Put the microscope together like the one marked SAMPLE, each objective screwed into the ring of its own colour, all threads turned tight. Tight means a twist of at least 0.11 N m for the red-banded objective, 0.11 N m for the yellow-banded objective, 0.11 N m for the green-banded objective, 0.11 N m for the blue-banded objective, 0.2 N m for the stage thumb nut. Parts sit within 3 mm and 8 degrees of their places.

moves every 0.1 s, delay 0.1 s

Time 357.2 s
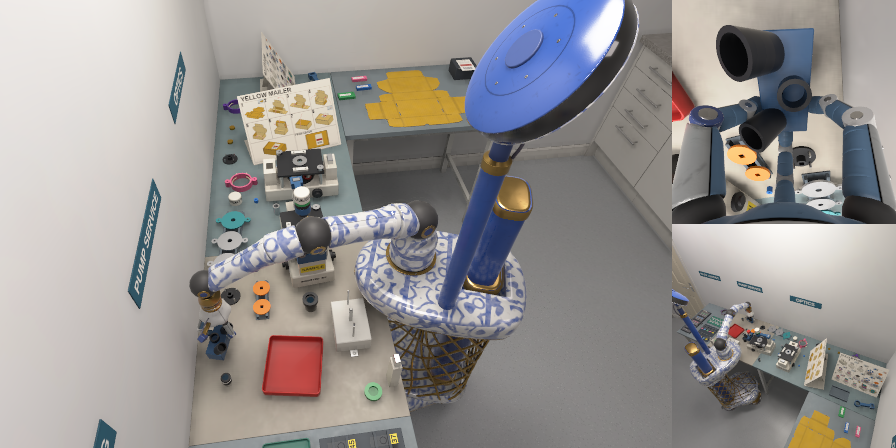C548 R413804412499600500424499564040t500469646i528518646m485511643e487711428

R510444523i466466472m520487487
R513446532499499499500e517456512
R516452538500498499500m519487488e519458515
R518455540500498500500e520459519
R520458545m518488489
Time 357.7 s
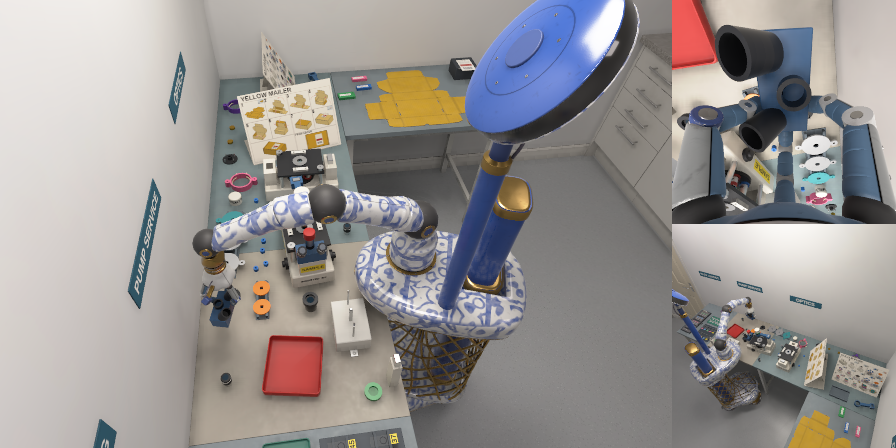C548 R419780426499600500422499563040t500468646i528517646m485511643e495692433

R521460547500498499500
R522464548500497499500i466466471m517488490
R522466549
R522467550500498500500
R523468552500497499500t501534483i466465471m516489491
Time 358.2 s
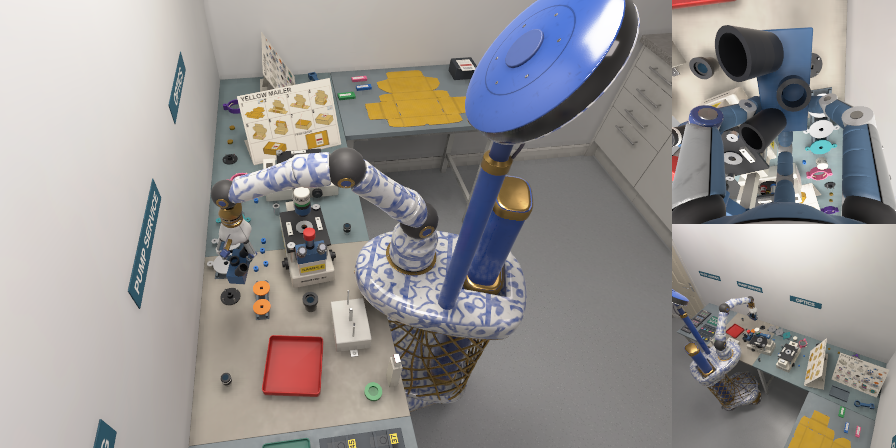C548 R430761452499600500420499560040t500468646i528517646m485511643e507674445

R523470551500497499500
R523472552499497499500t501534483m515489492
R523473553499497500500
R523473553500498500500
R524473553500498500500
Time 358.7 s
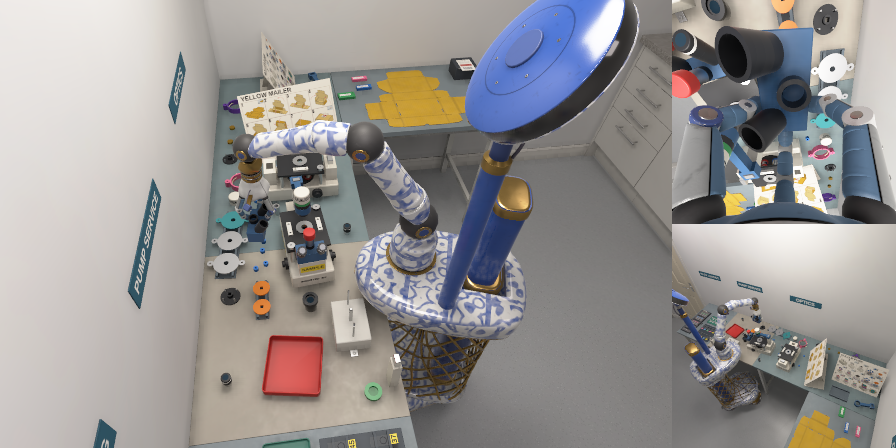C548 R442746480499600499417499555040t500468646i528517646m484511643e518664457

R523475552500497499500t501534483m514489492
R523476553500497499500
R523477553500497500500
R524478553500497500500t501534483m513489493
R524479553500497499500
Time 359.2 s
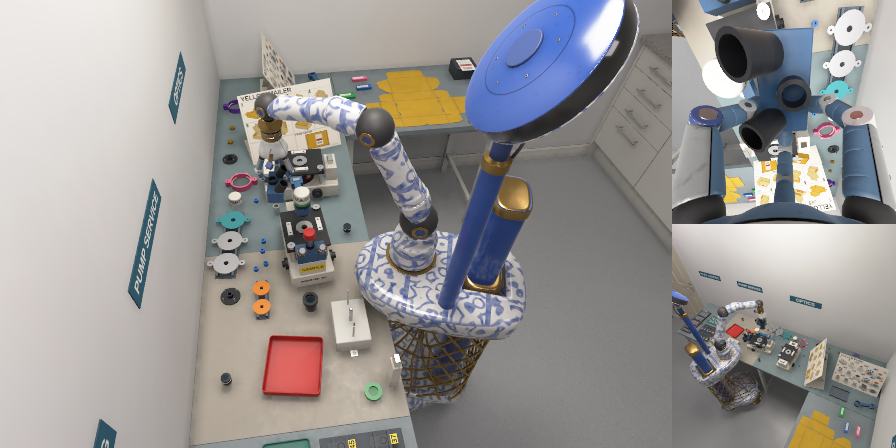C548 R456732512499600500413499550040t500468646i528517646m484511643e525661468

R524480554500497500500e497504516
R524483554500497500500
R524485554500497500500t501534482i466466470m512489493
R524487555500497500500
R525490556500498500500
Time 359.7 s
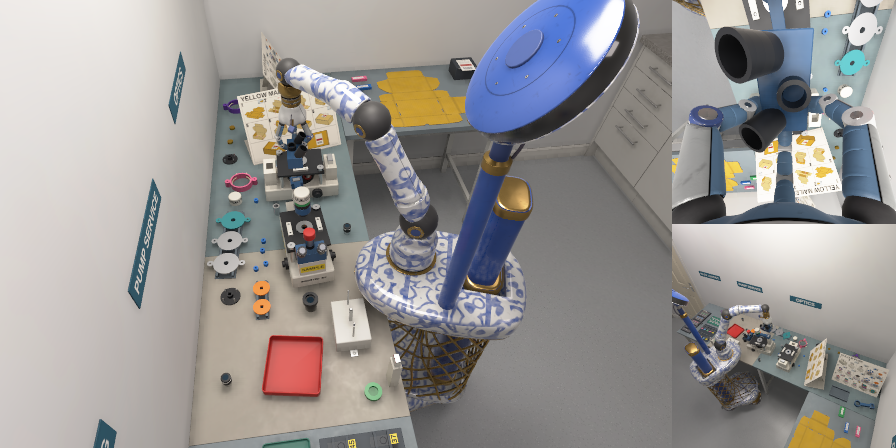C548 R468724538499600500411499545040t500468646i528517646m484511644e523663477

R526493557500498499500
R525498557500497500500t501534483m511489494
R525504556500497500500t501534483
R524512554501498500500t501534482
R523520551501498500500t501534483m511489494
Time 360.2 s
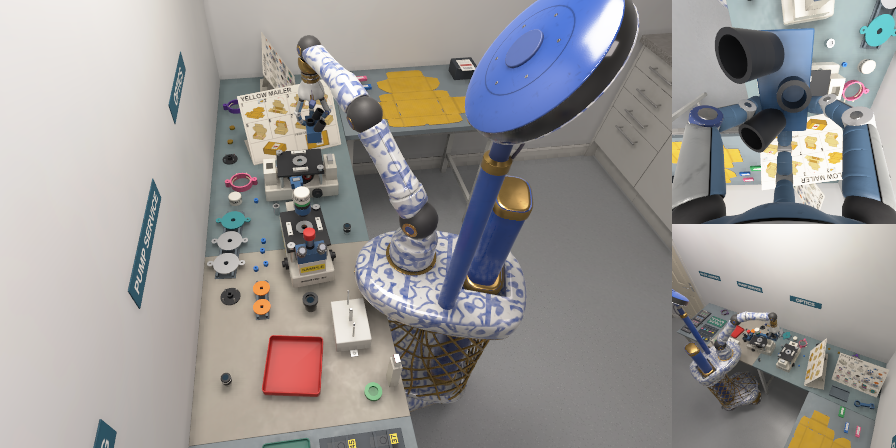C548 R483725572500600500408500540040t500468646i528517646m484510644e520675501

R521529547500498500500t501534483
R519538542500498500500t501534483
R515547534t501534483
R511551525501499500500t501534483
R507553517t501534483
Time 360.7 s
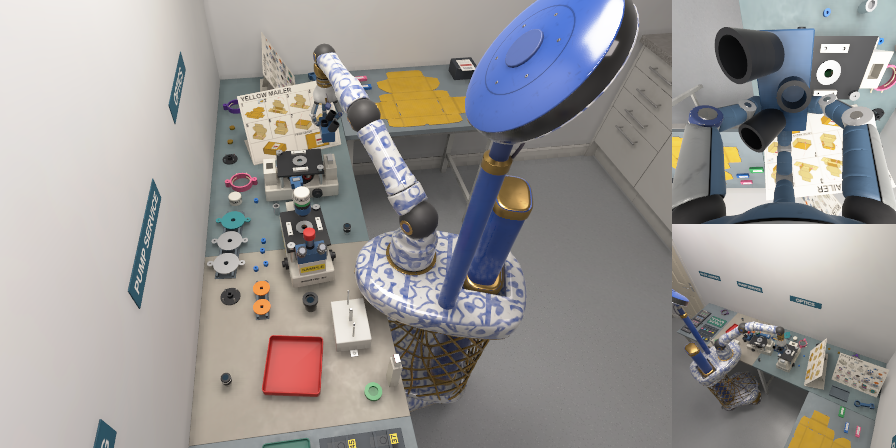C548 R492744592500600500407500538040t500468646i528517646m484510644e521686515

R504551510t501534483
R502539504500500500500t501534483
R500524501t501534483
R500514499t501534483m510489494e494505501
R500511499t501534483
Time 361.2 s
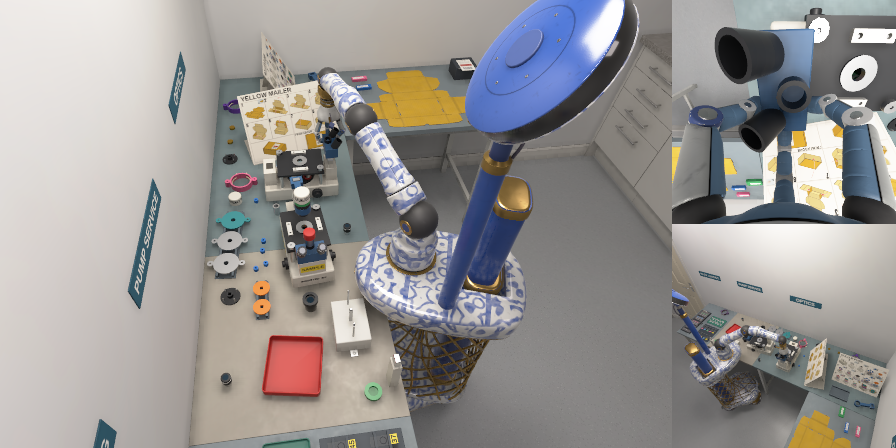C548 R494767597500600501407499537040t500468646i528517646m483510644e519694519

R500509500t501534482
R500508500t501534482
R500504499t501534482
Rt501535482
Rt501535482
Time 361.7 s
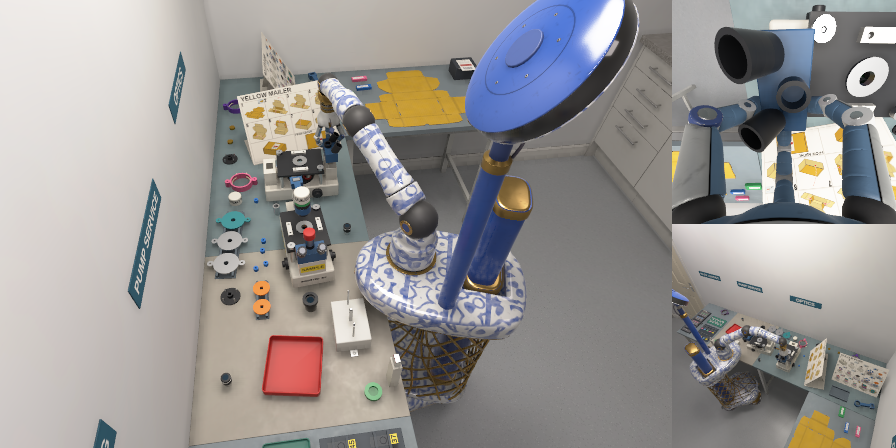C548 R493771597500600501407499537040t500468646i528517646m483510644e518695520

R501498500499500500500t501535482
Rt501535482m510490494
R500498499t501535482
R500498499t501535482
R500500502498501500500t501535482
